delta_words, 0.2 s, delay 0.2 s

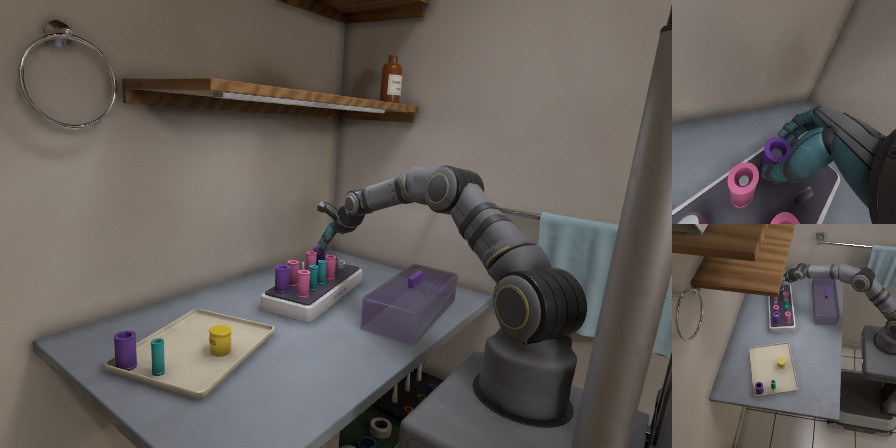R -21 358 1201, -48 88 1, 5 1 100, 43, tips 13 11 105, 18 67 105, 3 68 106. Base. Camera 466, 1 23 97, 100 -6 0

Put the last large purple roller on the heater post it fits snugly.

R left 40 up 48 near 58 ccw 2 open 4t500498500i500502500m500502500 B500500500
